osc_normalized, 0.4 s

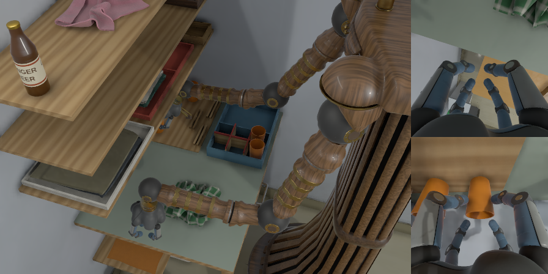R 865 -319 107, 60 -6 -80, 63 65 43, 77, tips 0 -48 179, 49 0 179, 0 49 179, -49 0 179. L 674 317 152, 18 -1 -98, -54 -84 -9, 37, tips 0 28 179, 28 0 179, 0 -28 179, -29 0 179. Base. Camera 206 1070 1594, 19 -65 -74, -96 -27 -2

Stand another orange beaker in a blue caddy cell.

[0.019, -0.002, -0.103, 0.014, 0.152, 0.003, 0.36, 0.000, 0.040, 0.000, -0.037, 0.000, 0.000, 0.000, -0.036, 0.000, 0.038, 0.000, 0.000, -0.002, 0.000, 0.002, 0.000, 0.000, 0.000, 0.62, 0.000, 0.000, 0.000, 0.000, 0.000, 0.000, 0.000, 0.000, 0.000, 0.000, 0.000, 0.000, 0.000, 0.000, 0.000]
